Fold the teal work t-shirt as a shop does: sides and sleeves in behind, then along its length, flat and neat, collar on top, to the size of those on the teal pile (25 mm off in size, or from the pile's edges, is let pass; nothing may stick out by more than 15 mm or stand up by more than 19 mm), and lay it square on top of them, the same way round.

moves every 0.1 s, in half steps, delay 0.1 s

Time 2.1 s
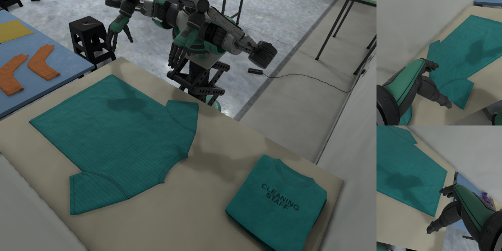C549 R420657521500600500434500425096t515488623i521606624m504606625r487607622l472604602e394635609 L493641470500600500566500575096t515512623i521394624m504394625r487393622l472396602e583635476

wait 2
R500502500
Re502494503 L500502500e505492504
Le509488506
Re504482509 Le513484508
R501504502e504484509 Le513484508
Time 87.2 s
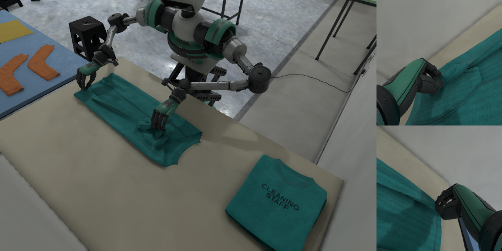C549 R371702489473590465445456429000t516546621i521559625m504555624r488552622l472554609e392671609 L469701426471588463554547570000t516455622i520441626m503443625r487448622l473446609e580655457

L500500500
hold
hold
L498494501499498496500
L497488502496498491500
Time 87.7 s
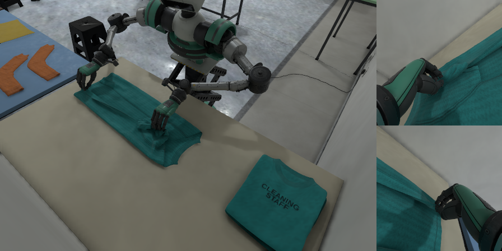C549 R371702489473590466445456429000t516546621i521559625m504555624r488552622l472554609e392671609 L469702426472588463554547570000t517455622i521441626m504443625r487448622l473446609e581655457

L495486503494498487500
L495484503493500486500
L495482503494500484500
L493482504493500483500
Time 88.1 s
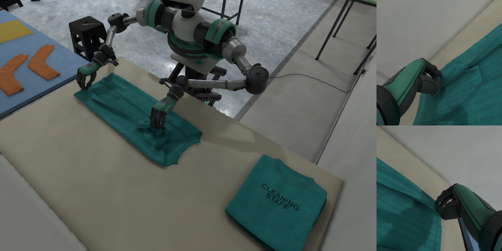C549 R371702489473590466445456429000t516546621i521559625m504555624r488552622l472554609e392671609 L468698426480589459558544568000t517455622i521441626m504443624r487448622l473446609e577654456

L492482503492500484500
L492486506493500486500
L493490504493502490500
L494494506496506493500
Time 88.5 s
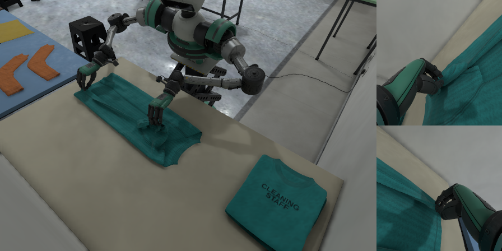C549 R371702489473590466445456429000t516546621i521559625m504555624r488552622l472554609e392671609 L467695427490588454563541566000t517455622i521441626m504444624r487448622l473446609e572654453

L496498505498508497500
L497500507499508498500
L498504508500506500500
L499508510500506500500
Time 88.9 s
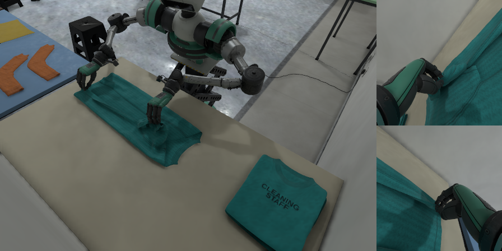C549 R371702489473590466445456429000t516546621i521559625m504555624r488552622l472554609e392671609 L466695428490588453567540562000t517455622i521441626m504444624r487448622l473446609e572653453

L502510511500506500500
L502510511500506500500
L501510512501506502500
L501512509501506502500
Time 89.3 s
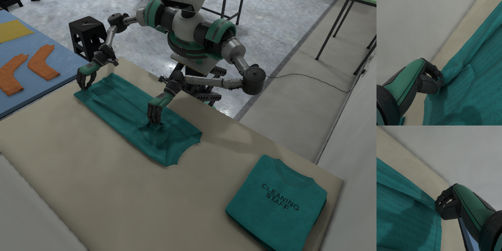C549 R371702489473590466445456429000t516546621i521559625m504555624r488552622l472554609e392671609 L466697430488588454570540559000t517455622i521441626m504444624r487448622l473446609e573654454

L503512508500504500500
L502510506
L501506504500502500500
hold
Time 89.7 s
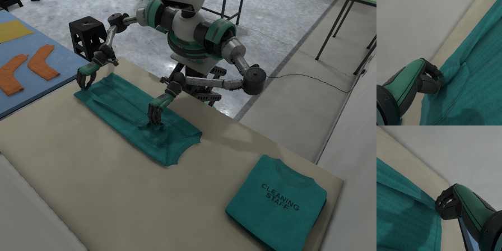C549 R371702489473590466445456429000t516546621i521559625m504555624r488552622l472554609e392671609 L466700432487588454571541557000t517455622i521441626m504444624r487448622l473446609e574655454

hold
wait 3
L501500497503498501500
L502500496505496504500
R498500501502500499500 L504500495506494506500e503492501
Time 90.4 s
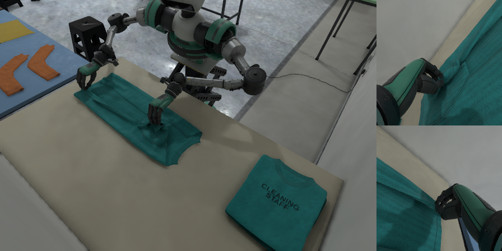C549 R371702489473590466445456429000t516546621i521559625m504555624r488552622l472554609e392671609 L466700431486588455571540558000t517455622i521441626m504444624r487448622l473446609e574655455

R498500501503500498500 L504502495509494506500
R500500500503500498500 L503502493511494505500
R500500500503500498500 L504504495511494505500t502477488i499519492
R500498500505500497500t502511494i499489496m500498498r500505500l499504501 L504502495509494506500t501487493i499512495m500502498r500495501l499496501
